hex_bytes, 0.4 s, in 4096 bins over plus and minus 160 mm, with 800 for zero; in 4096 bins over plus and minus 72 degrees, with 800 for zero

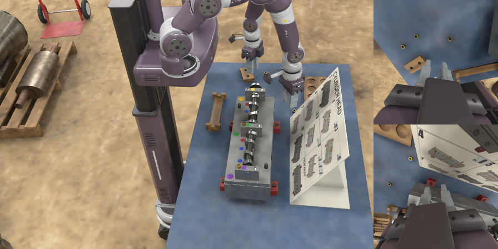R 262 1038 1147, 1 100 -1, 34 -1 -94, 27. L 154 1078 1423, -1 100 -1, -60 -1 -80, 27. Base. Camera 1196, -8 69 72, 99 12 0

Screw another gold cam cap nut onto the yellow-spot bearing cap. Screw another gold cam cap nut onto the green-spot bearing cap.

9E161A92780F7FA453B5B7E3421A358018014E0B58800800800
